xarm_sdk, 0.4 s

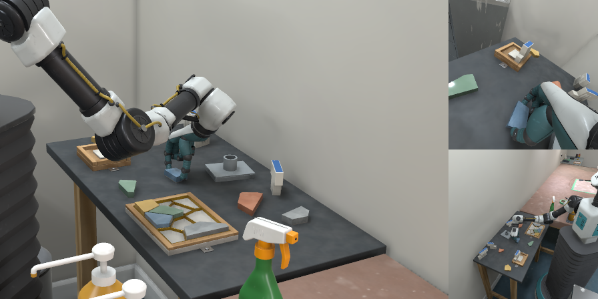R 454 -329 22, -15 10 -98, 56 83 0, 33, tips 15 12 124, 15 75 125, 6 44 70, -10 40 63, -21 39 57. Camera -1172 -1013 764, 88 30 -36, 34 -94 4
arm.set_servo_cartesian([453.5, -329.0, 21.6, 180.0, -10.1, 146.1])
arm.set_gripper_position(292)
arm.move_thumb(15.4, 11.6, 124.1)
arm.move_index(15.3, 75.5, 125.3)
arm.move_middle(6.3, 43.7, 70.2)
arm.move_ring(-10.1, 40.3, 62.6)
arm.move_little(-21.0, 38.9, 56.5)

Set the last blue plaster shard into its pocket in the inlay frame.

arm.set_servo_cartesian([453.9, -329.2, 49.8, 180.0, -10.1, 146.1])
arm.set_gripper_position(160)
arm.move_thumb(15.1, 19.5, 124.2)
arm.move_index(16.0, 67.9, 124.4)
arm.move_middle(6.3, 43.7, 66.1)
arm.move_ring(-10.1, 40.2, 58.6)
arm.move_little(-20.9, 40.0, 53.7)
